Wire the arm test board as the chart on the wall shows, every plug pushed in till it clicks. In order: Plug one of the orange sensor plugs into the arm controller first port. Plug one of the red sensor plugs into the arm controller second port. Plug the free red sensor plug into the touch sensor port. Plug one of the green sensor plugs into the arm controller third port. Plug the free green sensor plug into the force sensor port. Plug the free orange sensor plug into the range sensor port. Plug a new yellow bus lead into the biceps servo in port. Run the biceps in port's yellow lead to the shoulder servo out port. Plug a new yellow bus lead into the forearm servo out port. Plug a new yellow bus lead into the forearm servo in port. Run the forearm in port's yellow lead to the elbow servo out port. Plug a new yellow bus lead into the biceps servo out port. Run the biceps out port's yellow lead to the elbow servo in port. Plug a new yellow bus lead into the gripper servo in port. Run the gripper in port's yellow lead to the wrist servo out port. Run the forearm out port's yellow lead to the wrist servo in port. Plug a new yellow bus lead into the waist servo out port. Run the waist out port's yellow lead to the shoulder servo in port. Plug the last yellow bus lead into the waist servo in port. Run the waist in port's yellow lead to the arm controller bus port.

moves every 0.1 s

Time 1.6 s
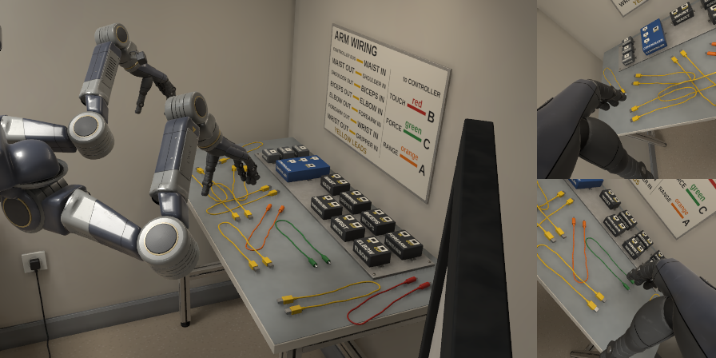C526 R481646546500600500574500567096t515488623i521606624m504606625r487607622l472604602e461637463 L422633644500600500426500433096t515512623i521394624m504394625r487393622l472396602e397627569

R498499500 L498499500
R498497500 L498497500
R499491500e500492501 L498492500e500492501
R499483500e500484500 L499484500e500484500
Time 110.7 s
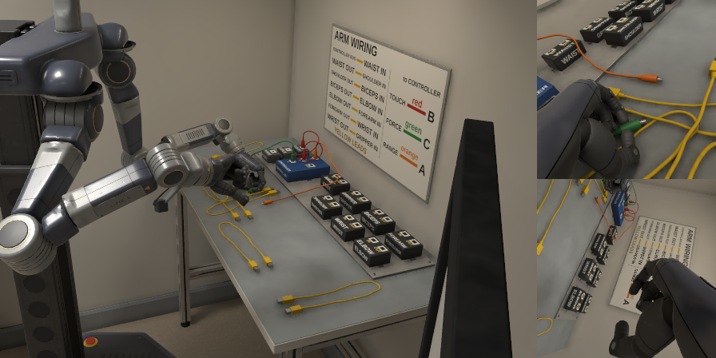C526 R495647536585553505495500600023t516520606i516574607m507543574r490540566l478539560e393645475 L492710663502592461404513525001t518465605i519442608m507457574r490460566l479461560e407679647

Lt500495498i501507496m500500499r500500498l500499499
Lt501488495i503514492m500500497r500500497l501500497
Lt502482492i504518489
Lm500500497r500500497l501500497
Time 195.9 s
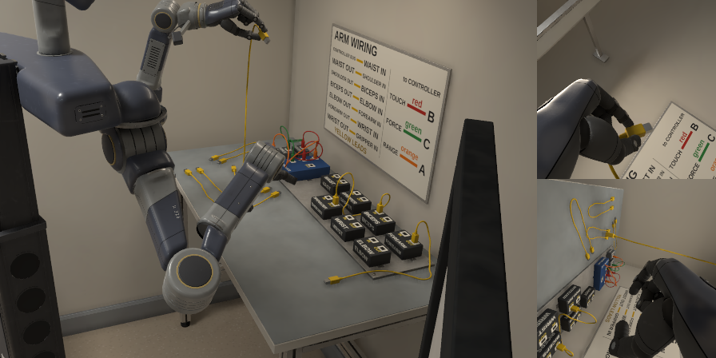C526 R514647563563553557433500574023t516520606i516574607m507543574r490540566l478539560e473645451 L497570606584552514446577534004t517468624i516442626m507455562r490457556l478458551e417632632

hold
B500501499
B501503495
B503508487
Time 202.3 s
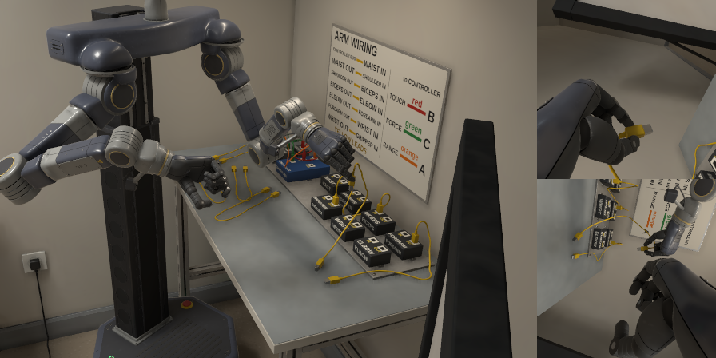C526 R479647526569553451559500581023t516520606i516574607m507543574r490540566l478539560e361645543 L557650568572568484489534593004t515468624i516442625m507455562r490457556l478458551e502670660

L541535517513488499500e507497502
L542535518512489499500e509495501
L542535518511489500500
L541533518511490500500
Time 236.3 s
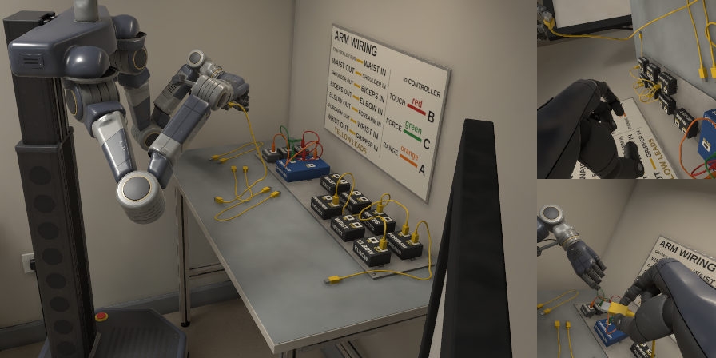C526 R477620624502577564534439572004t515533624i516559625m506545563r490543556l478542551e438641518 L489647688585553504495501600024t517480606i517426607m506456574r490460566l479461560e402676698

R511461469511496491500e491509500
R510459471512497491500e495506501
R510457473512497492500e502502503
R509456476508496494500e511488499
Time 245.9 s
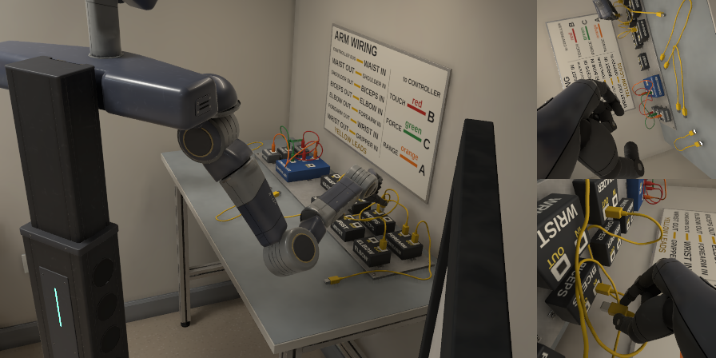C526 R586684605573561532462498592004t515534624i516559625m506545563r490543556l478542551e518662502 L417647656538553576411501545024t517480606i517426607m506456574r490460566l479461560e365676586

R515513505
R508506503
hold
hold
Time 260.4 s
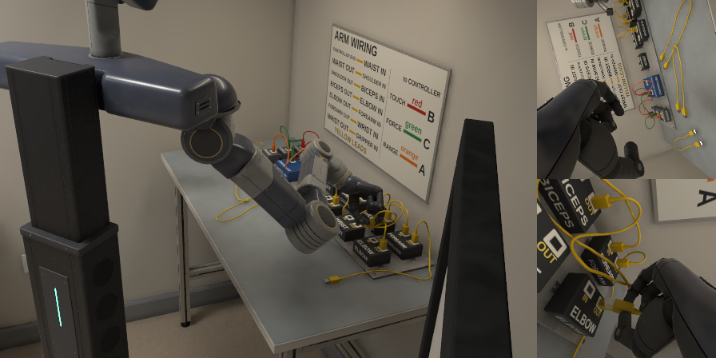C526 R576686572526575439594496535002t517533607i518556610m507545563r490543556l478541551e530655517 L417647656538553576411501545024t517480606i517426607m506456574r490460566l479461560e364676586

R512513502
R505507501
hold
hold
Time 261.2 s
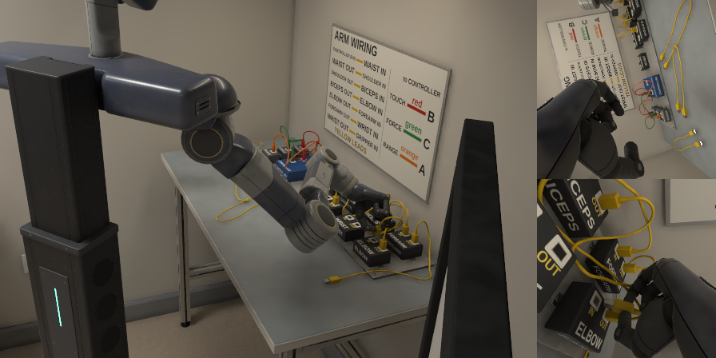C526 R580691573527575439593496536002t517533607i518556610m507545563r490543556l478541551e529655517 L416647656538553576411501545024t517480606i517426607m506456574r490460566l479461560e364676586

R500508499501498501500
R500506499
R500504498
R500503498
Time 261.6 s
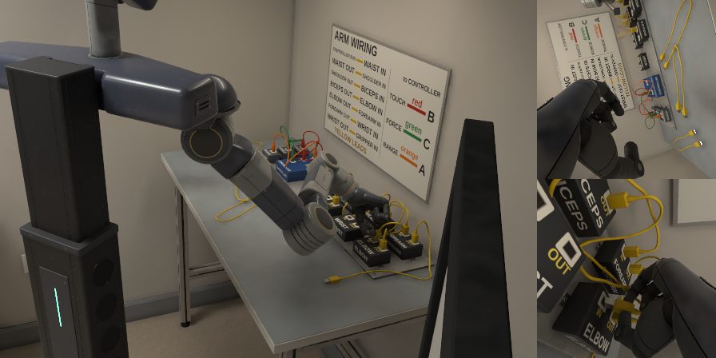C526 R580693573527576440593496537002t517533607i518556610m507545563r490543556l478541551e528656516 L416647656538553576411501545024t517480606i517426607m506456574r490460566l479461560e364676586

R499503499
R498503501
R498502503
R497501505
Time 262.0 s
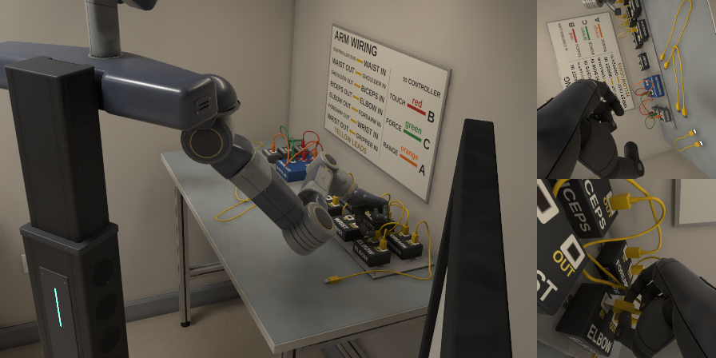C526 R580694574527575440593496537002t517533607i518556610m507545563r490543556l478541551e528657517 L416647656538553576411501545024t517480606i517426607m506456574r490460566l479461560e364676586

R496502506
R496502506
hold
R497503503
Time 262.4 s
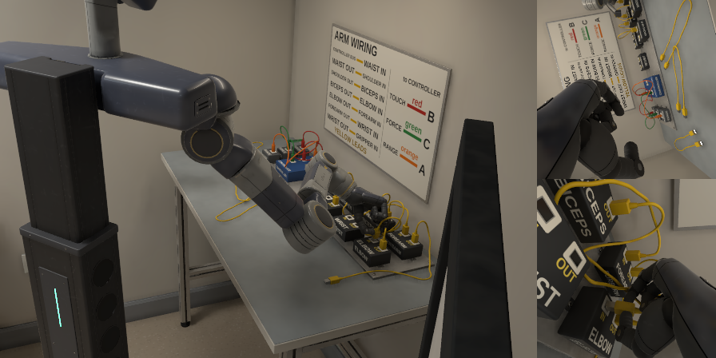C526 R580694575527575440593496537002t515534607i518557610m507545563r490543556l478541551e528656518 L416647656538553576411501545024t517480606i517426607m506456574r490460566l479461560e365676586

hold
hold
hold
R497502501502500497500t504519489i505480485e500500498
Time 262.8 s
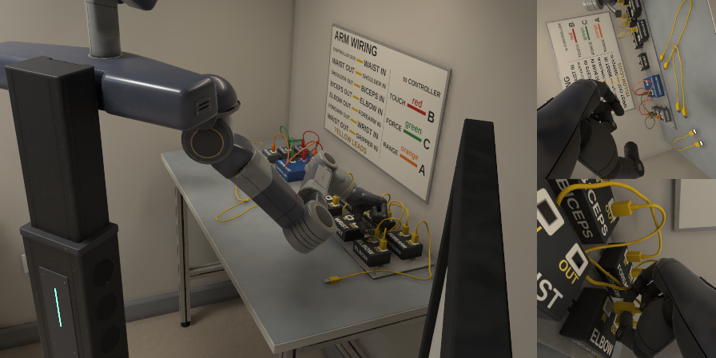C526 R579694575527575440593495537002t515534607i518557610m507545563r490543556l478541551e528656519 L416647656538553576411501545024t517480606i517426607m506456574r490460566l479461560e364676586

R495502501503500494500t504520488i505479484
R495504502503499494500
R495505502502499496500i505478484
R496507501
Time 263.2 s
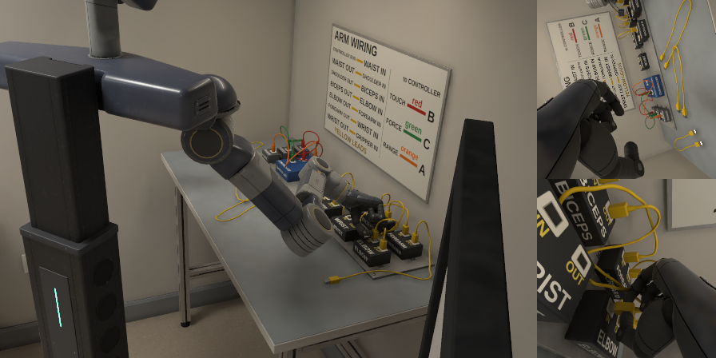C526 R579695576534575443592486537002t515534607i518557610m507545563r490543556l478541551e527658517 L416647656538553576411501545024t517480606i517426607m506456574r490460566l479461560e364676586

R497508501
R497509501
R497510500
R497511500500500501500
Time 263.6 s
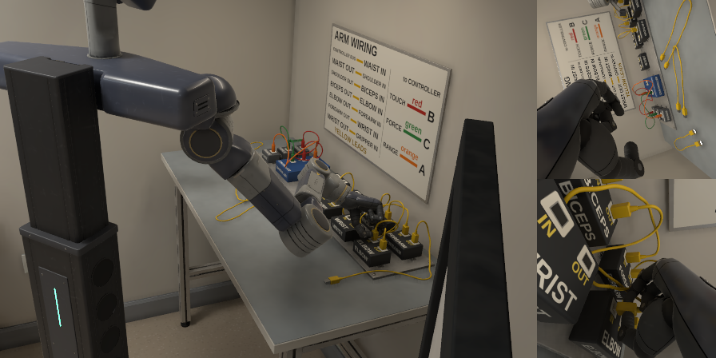C526 R579696576534575443592486537002t513534606i518557610m507545563r490543556l478541551e527658517 L416647656538553576411501545024t517480606i517426607m506456574r490460566l479461560e364676586

R497512500
R497512500
R497510499
R497510499
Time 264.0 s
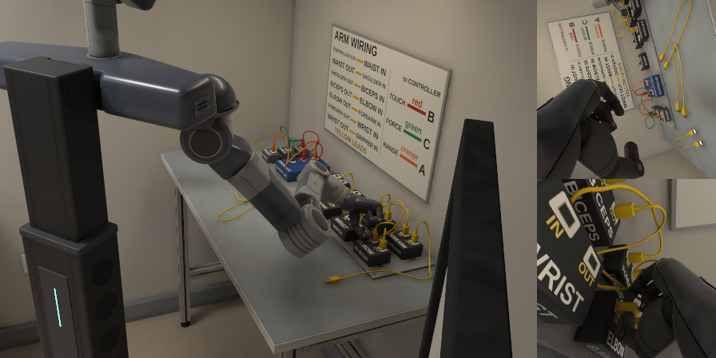C526 R579697576535575443592485537002t513535606i518557610m507545563r490543556l478541551e526659518 L416647656538553576411501545024t517480606i517426607m506456574r490460566l479461560e364676586

R497510499
hold
hold
R498503499500500501500i505478484l500501500
R499497499500500500500t506512496i503486490m500500502r500499502l500500501
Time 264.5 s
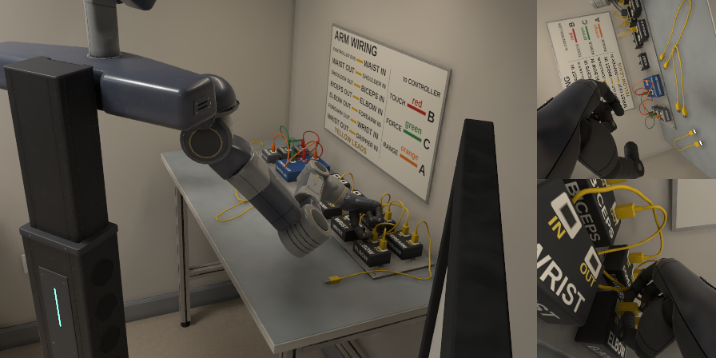C526 R578697576535575443592485537001t513535606i518557611m507545563r490543556l478542551e526659518 L416647656538553576411501545024t517480606i517426607m506456574r490460566l479461560e364676586

R500496499t505499500i500503496m500499506r500498506l501499503
R499495499t503489500i498516497m500497509r500496507l501498507
R497490501t502487500i498518498m500499508r500498508l500499504
R496483502t501489499i498515500m500500506r500499506
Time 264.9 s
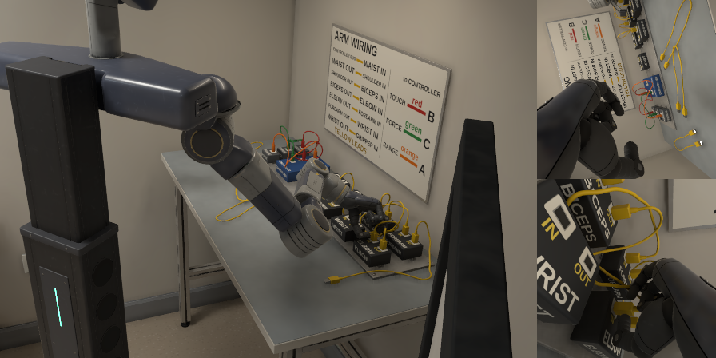C526 R578695577535575443592485537015t516526606i517569608m507542571r490540563l479540557e526658518 L416647656538553576411501545024t517480606i517426607m506456574r490460566l479461560e364676586

R493476502500499501500t500494500i499505500r500501505l500500502e507492501
R489471501501496501500i500499500r500501502e507492496
R485466496502490503500i500499500e504494484
R481464492502483506500i500499500r500500499e502495473
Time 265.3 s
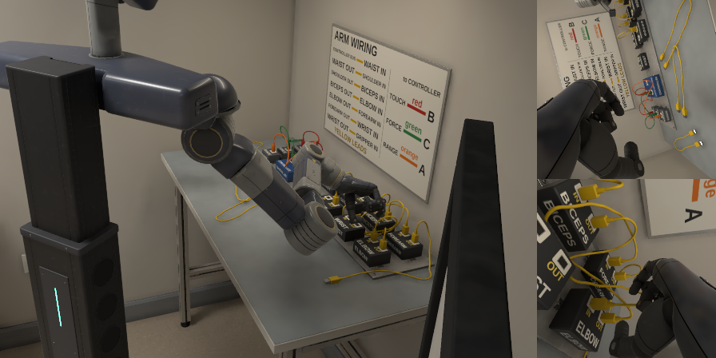C526 R574683577537576447589487544023t516520606i516573608m507543574r490540567l479540558e529656514 L417647656538553576411501545024t517480606i517426607m506456574r490460566l479461560e365676586

R480464488502478508500l500499501e499494466
R478467486502476509500e496494463
R477472486502477509500e494494465
R477477487501479508500e493494470
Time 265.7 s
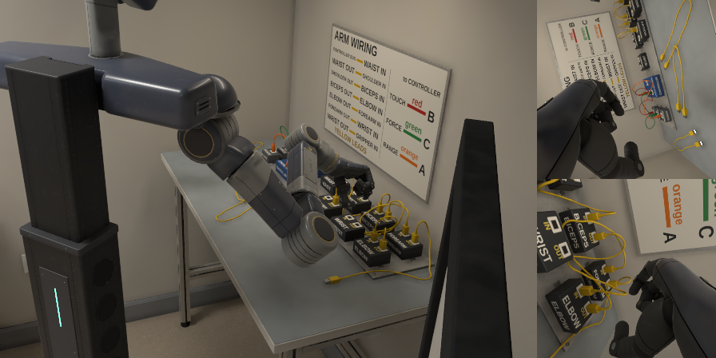C526 R564669573543583464570495571024t516520606i516573608m507543574r490540566l478539559e527653499 L416647655538553576411501545024t517480606i517426607m506456574r490460566l479461560e364676586

R478482487500482507500e492495475
R479487488500486506500e493496480
R487493493500492504500
hold
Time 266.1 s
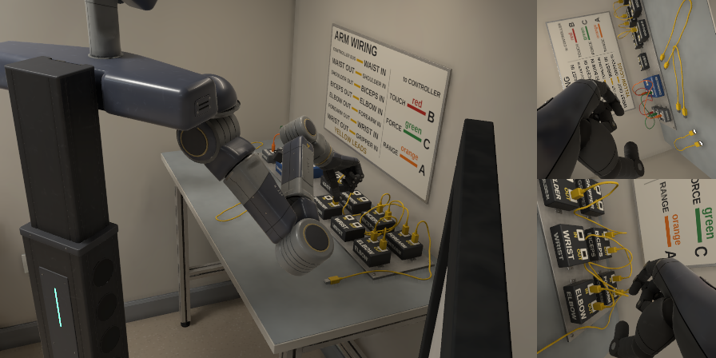C526 R556663569543586473553500585024t516520606i516573608m507543574r490540566l478539559e524651490 L416647656538553576411501545024t517480606i517426607m506456574r490460566l479461560e364676586

hold
R499500499500500500500
R499500499
B500500499
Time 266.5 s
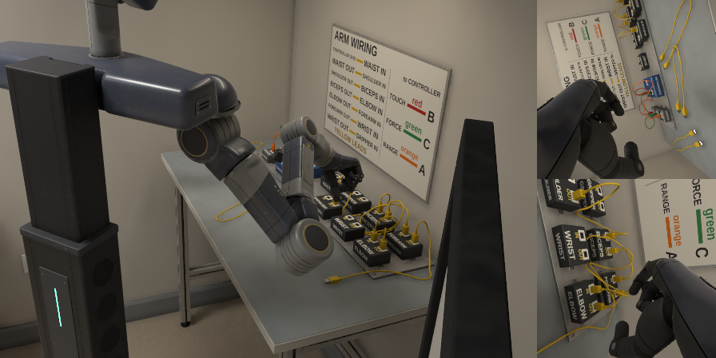C526 R556663569543586473553500585024t516520606i516573608m507543574r490540566l478539559e524651490 L417647656538553576411501545024t517480606i517426607m506456574r490460566l479461560e364676586

B498498491
B495494475
B493489459
B490486446
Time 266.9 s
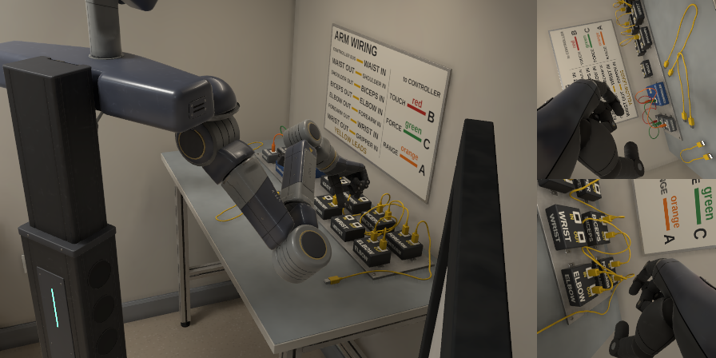C526 R560663557541586470559500581024t516520606i516573608m507543574r490540566l478539559e522651479 L426647653544553572414501551024t517480606i517426607m506456574r490460566l479461560e370676587

B488484438
B487484435
B488484437
B489486444
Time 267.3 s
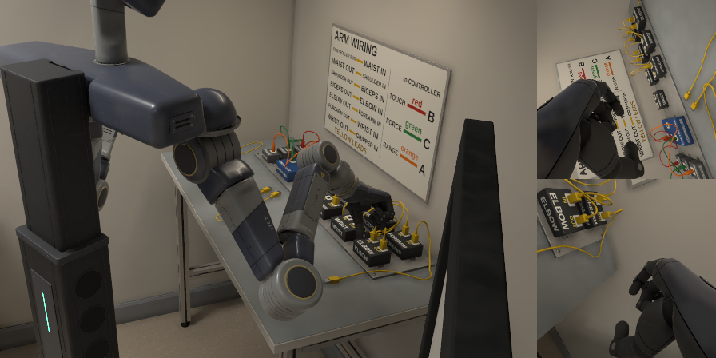C526 R567663519534587463573500568024t516520606i516573608m507543574r490540566l478539559e514651452 L455647640557553563426500567024t517480606i517426607m506456574r490460566l479461560e386676587

B492489456
B495493472
B498497488
hold
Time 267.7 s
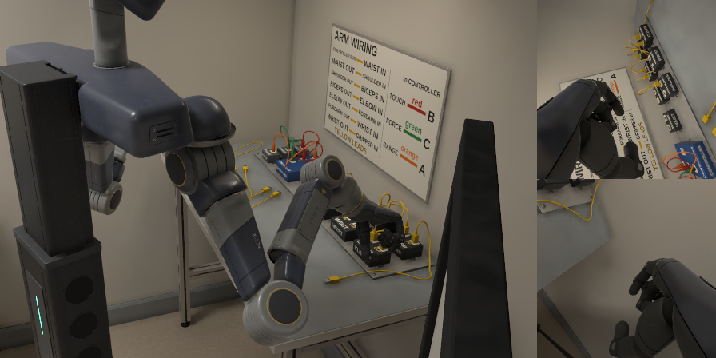C526 R568663501530587461579500561024t516520606i516573608m507543574r490540566l478539559e509651439 L467647632562553557432500574024t517480606i517426607m506456574r490460566l479461560e394676586

hold
hold
hold
R499499498
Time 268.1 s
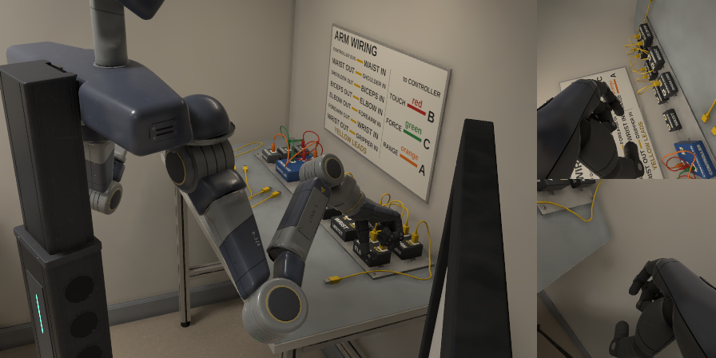C526 R567663502531586460579500561024t516520606i516573608m507543574r490540566l478539559e509651440 L467647633562553557432501573024t517480606i517426607m506456574r490460566l479461560e394676586

hold
hold
hold
R498497501499495499500 L500499500498494502500t500501500i500499500
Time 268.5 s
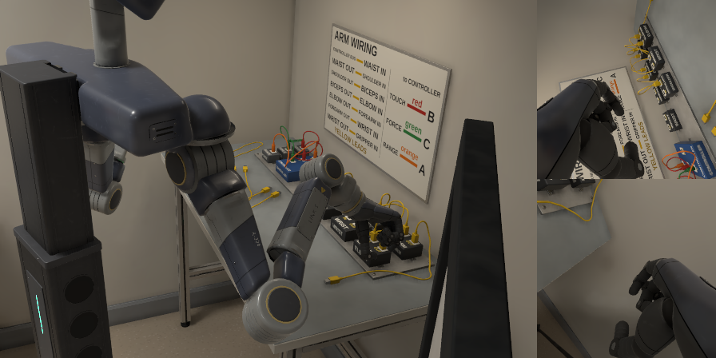C526 R567663502531586460579500561024t516520606i516573608m507543574r490540566l478539559e509651440 L467647633562553557432501573024t517480606i517426607m506456574r490460566l479461560e394676586

R496494503498490498500 L502499499495486504500
R494493506497487497500 L505499499493480506500
R492492510497484496500 L508501501490476507500
R490491515497480495500 L511503503488472506500
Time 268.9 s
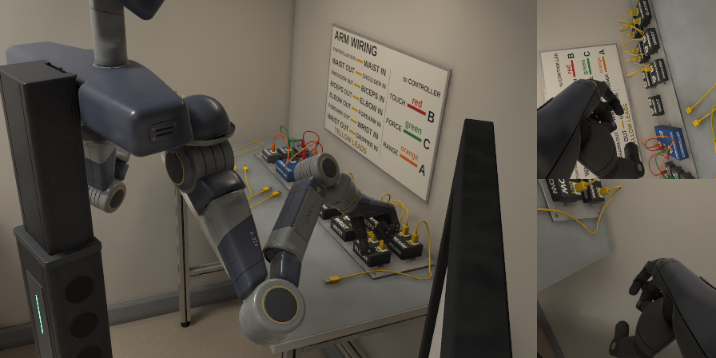C526 R566660505542583464566500575024t516520606i516573608m507543574r490540566l478539559e508649437 L469647633539565565414500551025t517481606i517426607m506456574r490460566l479461560e396675589

R488491519496478495500 L513505505486469505500
R486491522496477494500 L514507507484467504500
R485491523497476494500 L515508508483465502500
R486491523498476494500e499488490 L516509508483465500500
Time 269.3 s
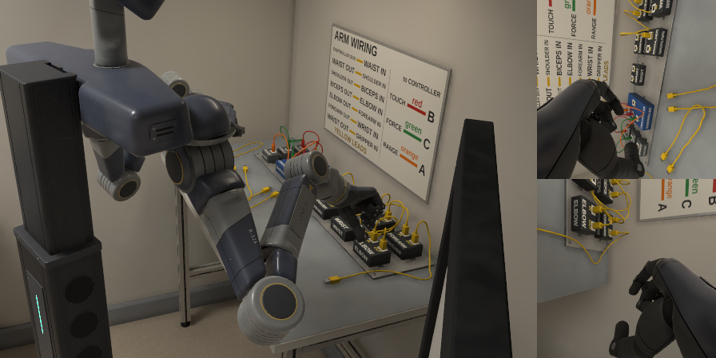C526 R561656516559577477536500593024t516520606i516573608m507543574r490540566l478539559e507646434 L474651636503581558400500504025t517481606i517426607m506456574r490460566l479461560e405670600

R486491523499476494500e500487490 L516511508484466497500
R485491523500476493500e499489491 L515512509485466495500
R485492522500476493500 L514512510485465493500
R486492522500476493500 L514513510485465491500
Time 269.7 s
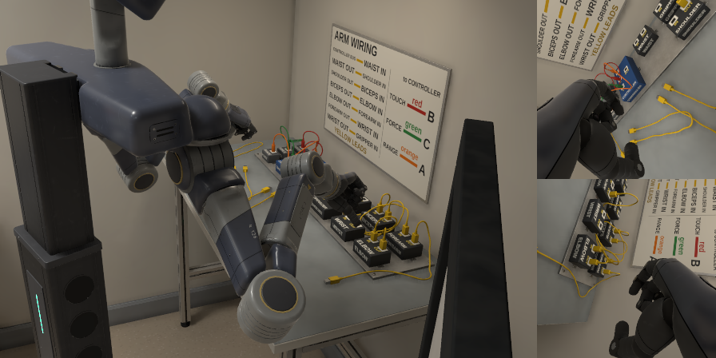C526 R556652527572570500500500600024t516520606i516573608m507543574r490540566l478539559e507640429 L480657639483593532412501452025t517481606i517426607m506456574r490460566l479461560e416666604

R487492523501476493500 L514515510487466489500
R488493522502476494500 L513515510489466488500
R488494521503477494500 L513516510490466486500
R489495519503478494500 L513517509492466485500
